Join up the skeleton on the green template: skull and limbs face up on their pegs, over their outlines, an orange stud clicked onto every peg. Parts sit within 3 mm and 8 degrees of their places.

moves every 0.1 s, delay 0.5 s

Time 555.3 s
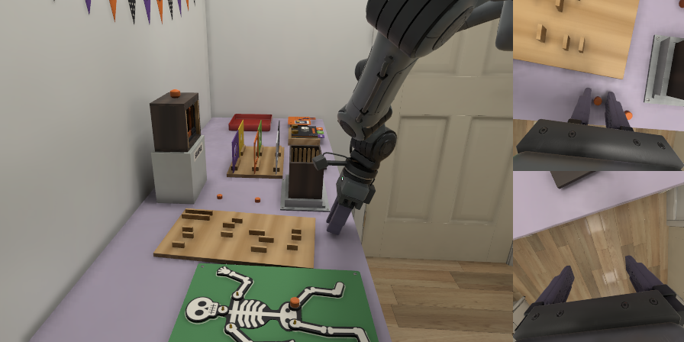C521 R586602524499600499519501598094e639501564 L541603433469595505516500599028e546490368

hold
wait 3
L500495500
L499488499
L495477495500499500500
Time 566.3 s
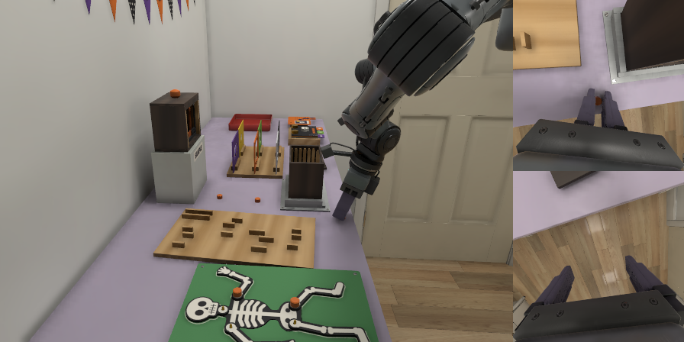C521 R586602524499600499519501598094e639501564 L548603448471595512539500592017e549502370

L499488499
L497477493500498500500
L493470484500495500500
L486474467500490500500
L480483452500485499500
L476492443500482499500
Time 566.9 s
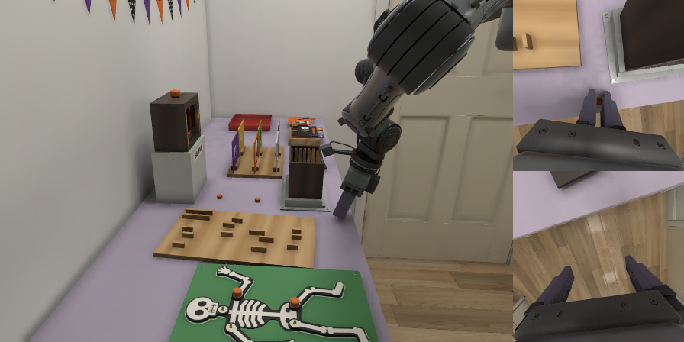C521 R586602524499600499519501598094e639501564 L548602448471595512539500592014e549502370

L474498440500481500500
L475500439500481500500e500451505
L475500438500480500500e503460503
L474499438500480500500e503470505
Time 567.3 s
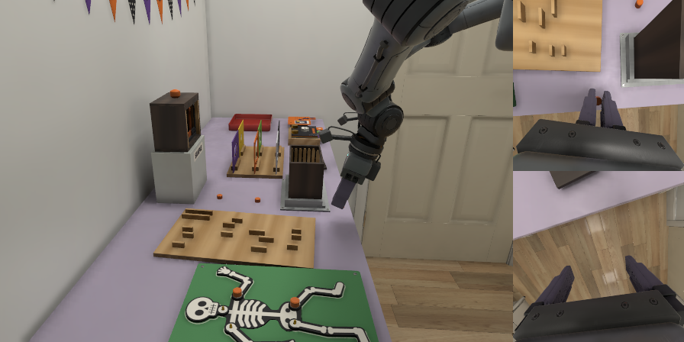C521 R586602524499600499519501598094e639501564 L545592441470595510531500595014e545487368

L475500438499481500500
L476500438499481500500
L476500438500480500500
L476502440500480500500
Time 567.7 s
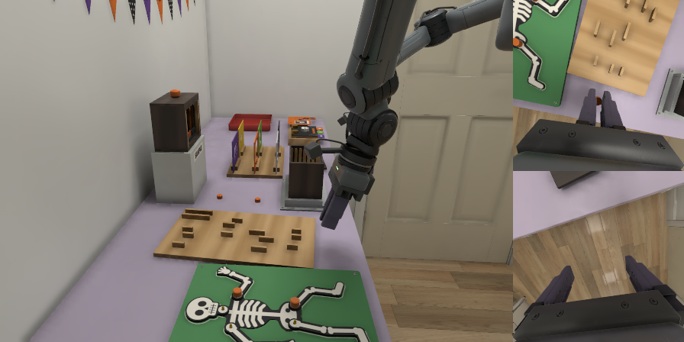C521 R586602524499600499519501598094e639501564 L533590411469595500499500600014e543460369

L477505443500482500500
L482511455499486500500
L488515470499490501500
L495514485
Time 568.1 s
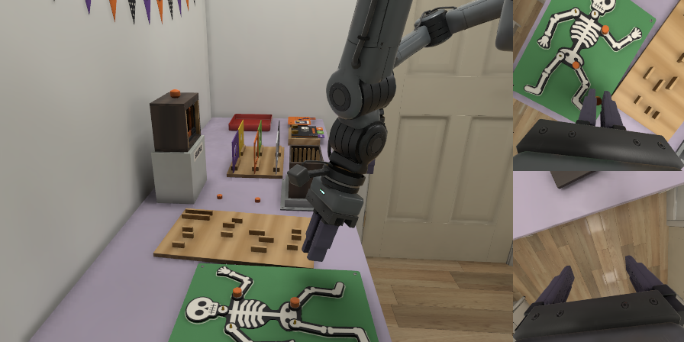C521 R586602524499600499519501598094e639501564 L521590384471595491470500595014e544450370

L499509495500499500500
L499504500
hold
L500501501
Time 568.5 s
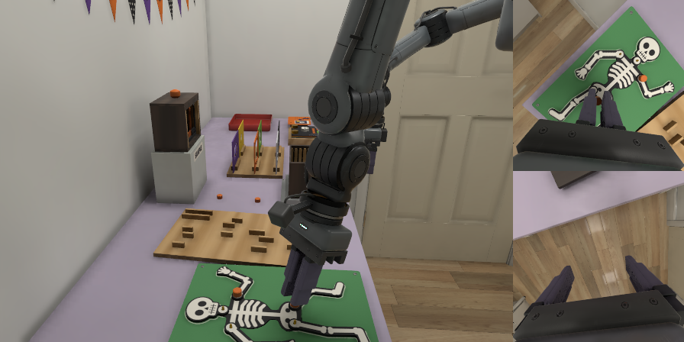C521 R586602524499600499519501598094e639501564 L512593362474595484447500585014e545451369

hold
hold
hold
L500501500
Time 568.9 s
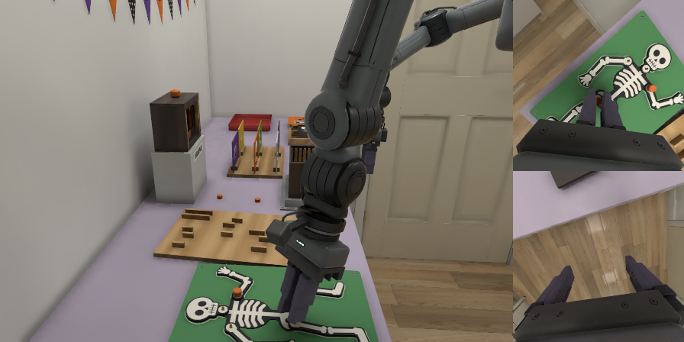C521 R586602524499600499519501598094e639501564 L511596359474595483445500584014e545455368

L500503500
L501506500
L501507500
L500506500
hold
L500501500
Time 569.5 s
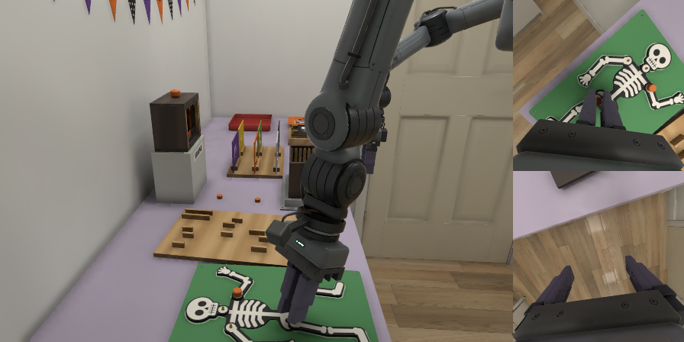C521 R586602524499600499519501598094e639501564 L511597359474595483445500584014e545456368

hold
L500501500
hold
L500501500500500500510
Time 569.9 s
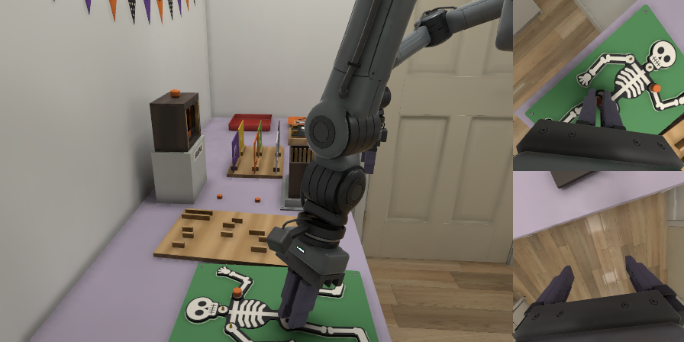C521 R586602524499600499519501598094e639501564 L512599359474595483445500584014e544458368

L500501500500500500508
hold
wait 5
L499494499
L498488498500500500478
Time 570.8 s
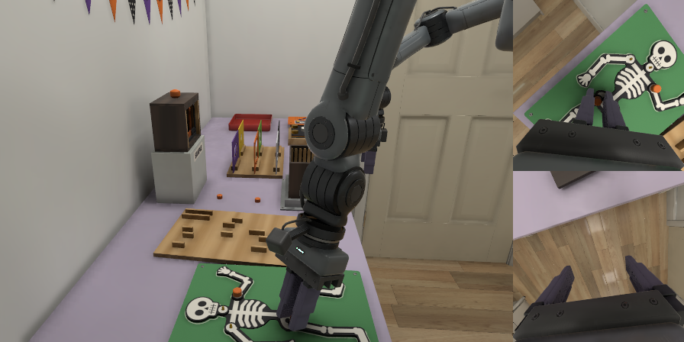C521 R586602524499600499519501598094e639501564 L511600359474595483445500584022e544459368

L498491498
L499497500
hold
hold
hold
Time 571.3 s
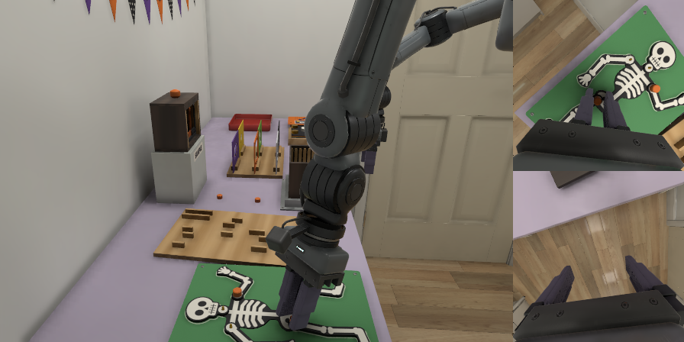C521 R586602524499600499519501598094e639501564 L511599359474595483445500584022e544458368

L501501500
L501504500
L501507500
L501509501
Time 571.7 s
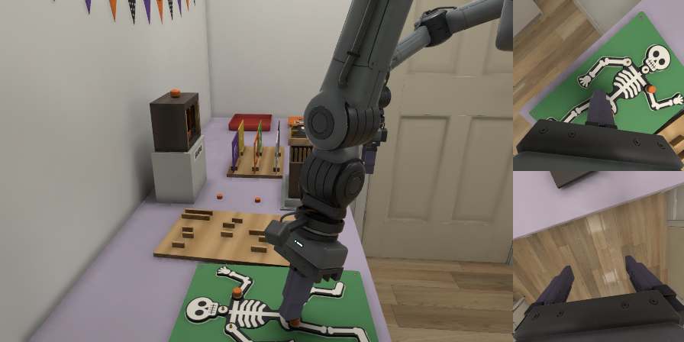C521 R586602524499600499519501598094e639501564 L511596359474595483445500584000e545456368

L502512501
L503515502
L503517502
hold
L502515502
